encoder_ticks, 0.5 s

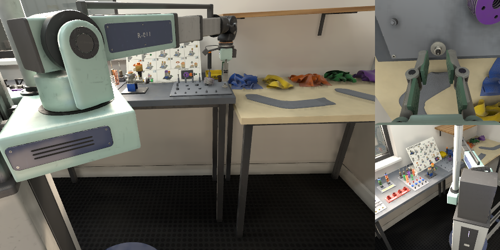R joints -25 90 118 118 0 -91 54, 678 298 908, -1 1 -100, 48 88 0, 26. Torso joints 642. Base. Camera 68 -543 1161, 39 81 -44, 89 -45 -5
1761,3076,118,118,2053,1017,2663,26,642,0,0,2048

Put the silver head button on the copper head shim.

1763,3068,118,118,2050,1028,2661,26,642,0,0,2048
